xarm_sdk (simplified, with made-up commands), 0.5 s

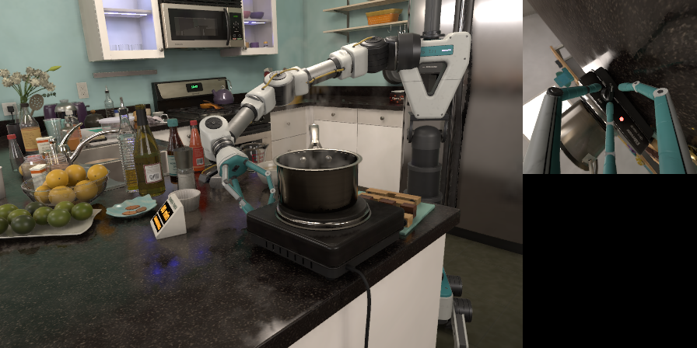R 759 -453 49, 62 59 -51, -78 48 -40, 39, tips 0 -26 199, 22 13 200, -23 13 200. Base. Camera 1526 -219 371, -92 -27 -28, -27 96 -5
arm.set_servo_cartesian([759.2, -453.4, 49.5, -142.0, 49.2, -90.8])
arm.set_gripper_position(191)
arm.move_thumb(0.0, -25.8, 199.2)
arm.move_index(22.5, 13.1, 199.5)
arm.move_middle(-22.7, 13.3, 199.7)
base.move(0.0, 0.0, 0.0)

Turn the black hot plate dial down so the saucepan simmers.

arm.set_servo_cartesian([748.8, -469.7, 50.9, -168.8, 58.7, -122.4])
arm.set_gripper_position(177)
arm.move_thumb(0.0, -24.7, 199.2)
arm.move_index(21.4, 12.0, 199.5)
arm.move_middle(-21.3, 12.1, 199.7)
base.move(0.1, -0.1, 0.0)
